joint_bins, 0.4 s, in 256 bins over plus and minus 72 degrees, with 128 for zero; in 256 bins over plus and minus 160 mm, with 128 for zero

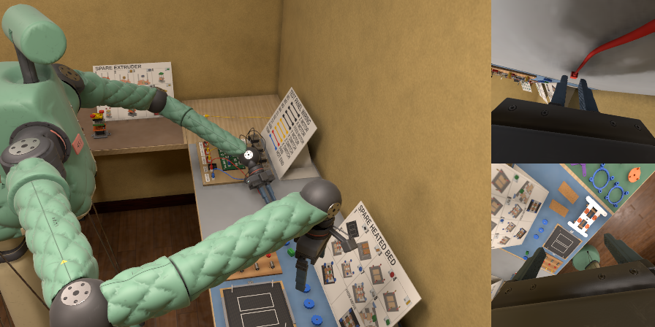R joints 98 75 -90 98 -87 97 -117, 730 -596 433, 0 0 -100, -65 -76 0, 110. L joints 50 46 -76 86 113 -31 117, 834 162 24, 29 -77 -57, 94 35 0, 22. Torso joints 814. Base. Camera 423 -1307 1246, 17 81 -56, 98 -19 2

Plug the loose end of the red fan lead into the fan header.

128 128 128 128 128 128 128 255 127 127 129 126 129 127 126 50 128 128 128 128
